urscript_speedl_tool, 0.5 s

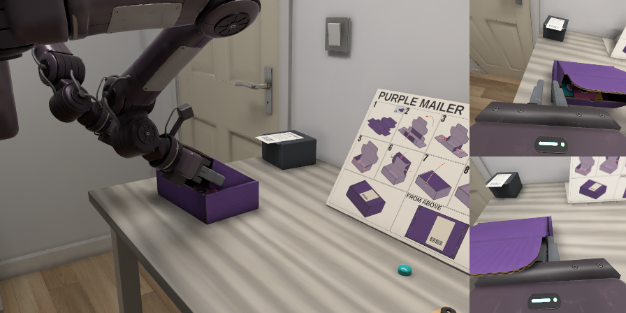R -45 339 946, 67 56 49, 58 1 -81, 2. L -209 304 1107, 67 56 49, 60 -1 -80, 18. Base. Camera 1269, -1 30 96, 100 2 0

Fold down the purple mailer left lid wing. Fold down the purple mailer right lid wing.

speedl(in_tool([0.000, -0.001, 0.000, 0.00, 0.00, 0.00]), a=5) # right
rq_move(255) # right
speedl(in_tool([0.105, -0.005, -0.062, -0.04, -0.49, -0.16]), a=5) # left
rq_move(121) # left
set_base([0.000, 0.000, 0.000])
